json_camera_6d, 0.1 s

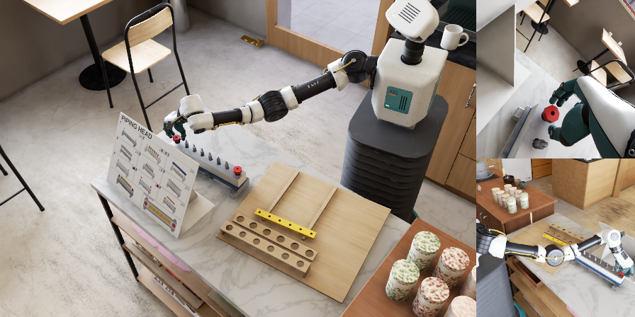R -241 -86 1802, 6 69 72, -78 -42 46, 36, tips 6 21 123, 25 70 124, 7 74 125, -10 42 57, -22 41 52. Base. Camera 2160, -6 -69 -73
{"arm": {"position": [-0.241, -0.086, 1.802], "rotation": [-0.618, 0.594, -0.514, -0.784, -0.418, 0.460], "gripper": 0.036, "thumb": [0.006, 0.021, 0.123], "index": [0.025, 0.070, 0.124], "middle": [0.007, 0.074, 0.125], "ring": [-0.010, 0.042, 0.057], "little": [-0.022, 0.041, 0.052]}, "base": [0.000, 0.000, 0.000]}

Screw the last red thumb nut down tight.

{"arm": {"position": [-0.242, -0.085, 1.801], "rotation": [-0.618, 0.594, -0.514, -0.784, -0.417, 0.461], "gripper": 0.045, "thumb": [0.014, 0.018, 0.125], "index": [0.024, 0.076, 0.125], "middle": [0.007, 0.075, 0.126], "ring": [-0.010, 0.040, 0.063], "little": [-0.022, 0.040, 0.056]}, "base": [0.000, 0.000, 0.000]}
